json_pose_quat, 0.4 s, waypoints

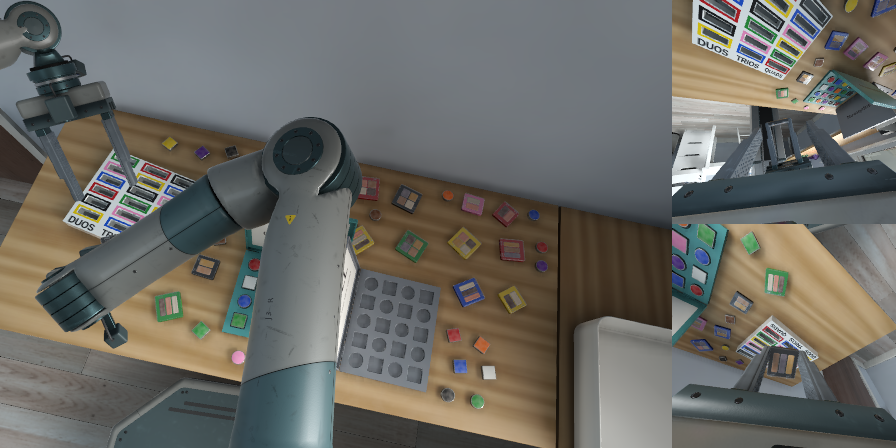R 448 109 173, 43 25 -87, -41 91 5, 51. L 554 146 243, -63 -36 -68, 45 -89 6, 82. Camera 251 -254 978, 38 -2 -93, 14 -99 7
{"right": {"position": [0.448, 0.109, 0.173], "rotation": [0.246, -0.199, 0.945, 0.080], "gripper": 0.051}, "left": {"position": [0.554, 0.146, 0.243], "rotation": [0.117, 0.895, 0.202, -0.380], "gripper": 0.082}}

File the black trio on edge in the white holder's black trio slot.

{"right": {"position": [0.481, 0.116, 0.196], "rotation": [0.290, -0.246, 0.922, 0.074], "gripper": 0.040}, "left": {"position": [0.515, 0.134, 0.214], "rotation": [0.119, 0.858, 0.230, -0.444]}}
